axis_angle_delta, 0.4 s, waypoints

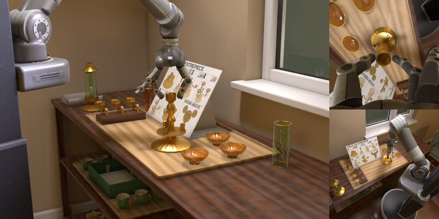R 490 -227 993, 0 0 -100, -66 75 0, 46, tips 0 -36 176, 30 121 161, 0 33 178, -30 122 159. Base. Camera -715 -1387 1374, 69 68 -26, 70 -71 -1

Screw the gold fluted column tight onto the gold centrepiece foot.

position: -0.1 -0.1 0.0; rotation: 0.00 0.00 1.00 47.9; gripper: 4.7; thumb: 0.0 0.0 0.0; index: 0.0 0.2 -0.2; middle: 0.0 0.0 0.0; ring: 0.0 0.2 -0.1
base: 0.0 0.0 0.0
